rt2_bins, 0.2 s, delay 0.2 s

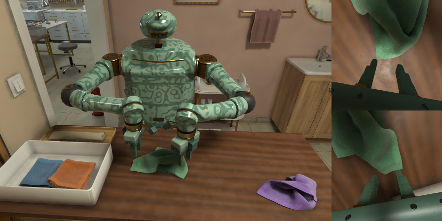R 474 -64 80, -1 0 -100, 98 -17 -1, 37. L 516 135 82, 0 0 -100, -74 67 0, 40. Base. Camera 1153 99 686, -86 -5 -51, -6 100 0

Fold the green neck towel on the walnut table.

0 134 125 121 129 127 130 170 128 127 120 128 128 147 163 128 128 128
